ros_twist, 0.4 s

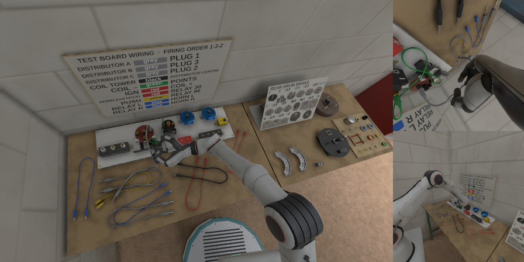R 683 446 165, 57 81 -11, -74 45 -50, 9, tips 24 45 154, 25 89 157, 9 61 105, -14 57 94, -30 55 85. Base. Camera 360 365 989, 43 -14 -89, -9 -99 11

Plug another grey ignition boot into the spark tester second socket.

twist: {linear: {x: -0.039, y: 0.044, z: -0.005}, angular: {x: -0.33, y: -0.87, z: 0.64}}
gripper: {position: 0.009}
thumb: {thumb_x: 0.000, thumb_y: 0.000, thumb_z: 0.000}
index: {index_x: 0.000, index_y: 0.000, index_z: 0.000}
middle: {middle_x: -0.002, middle_y: 0.002, middle_z: 0.002}
ring: {ring_x: 0.000, ring_y: 0.000, ring_z: 0.000}
little: {little_x: 0.000, little_y: 0.000, little_z: 0.000}
cmd_vel: {linear: {x: 0.000, y: 0.000}, angular: {z: 0.000}}
